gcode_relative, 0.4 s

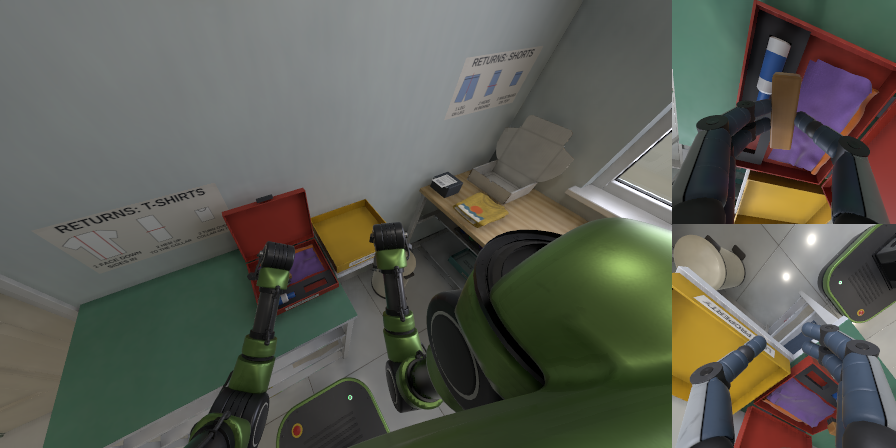R 424 -359 932, 0 0 -100, -77 64 0, 39, tips 0 -28 145, 12 28 147, -12 27 147. L 531 -18 892, 0 1 -100, 97 25 0, 22, tips 0 19 144, 12 -20 146, -12 -20 146. Base. Camera 104 -35 1615, 60 -29 -75, -43 -90 0

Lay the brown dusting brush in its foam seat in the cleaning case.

T1 G91 G1 X0.0 Y-0.3 Z-0.1 A0.0 B0.0 C0.0 S38.6
T2 G91 G1 X-18.6 Y-83.0 Z-20.3 A0.1 B-0.2 C-9.5 S7.1
